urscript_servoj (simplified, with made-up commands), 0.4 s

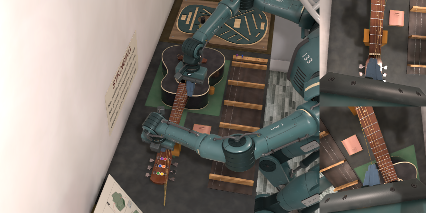R joints 97 18 -111 82 -80 71 162, 505 -56 831, 1 3 -100, 98 -18 1, 0. L joints 84 43 -97 70 111 -70 -77, 551 226 811, -3 -37 -93, -99 16 -3, 0. Torso joints 320. Base. Camera 284 1339 2086, 17 -71 -69, -98 -22 -2
right: servoj([1.6980, 0.3073, -1.9369, 1.4350, -1.3977, 1.2382, 2.8294])
right: rq_move(255)
left: servoj([1.4651, 0.7453, -1.6980, 1.2293, 1.9405, -1.2234, -1.3523])
left: rq_move(255)
set_torso([0.320])
set_base([0.000, 0.000, 0.0000])

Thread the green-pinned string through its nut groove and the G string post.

right: servoj([1.6957, 0.2974, -1.9350, 1.4253, -1.3959, 1.2406, 2.8296])
right: rq_move(254)
left: servoj([1.4607, 0.7490, -1.6961, 1.2230, 1.9417, -1.2250, -1.3621])
set_base([0.000, 0.000, -0.0002])
